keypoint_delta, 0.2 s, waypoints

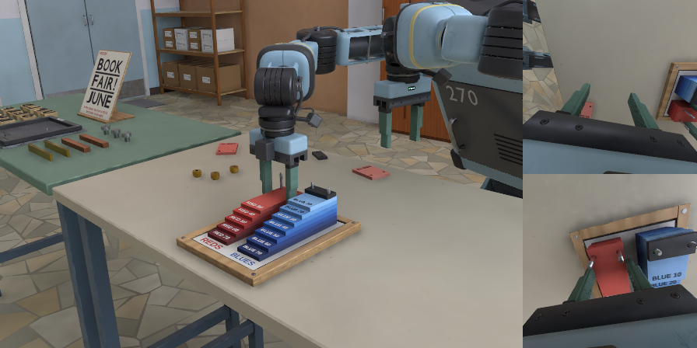R 18 374 944, -1 100 1, 69 1 -73, 55. L 273 299 1027, 0 100 0, -87 0 -50, 69. Base. Camera 434, -2 33 94, 100 5 0

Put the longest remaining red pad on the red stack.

R499501499494500510509500494 L500500500496500498504500502 B500500500
